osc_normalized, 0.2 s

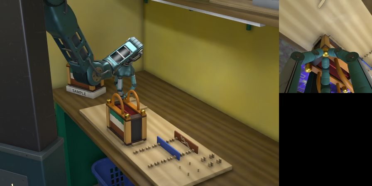R 509 -43 170, 0 0 -100, -42 -91 1, 13, tips 0 -15 152, 13 7 152, -13 7 152. Base. Camera -843 -684 813, 85 36 -39, 38 -92 -1

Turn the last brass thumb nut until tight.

[0.002, -0.001, 0.005, 0.001, 0.001, -0.696, 0.83, 0.000, 0.000, 0.000, 0.000, 0.000, 0.000, 0.000, 0.000, 0.000, 0.000, 0.000, 0.000]
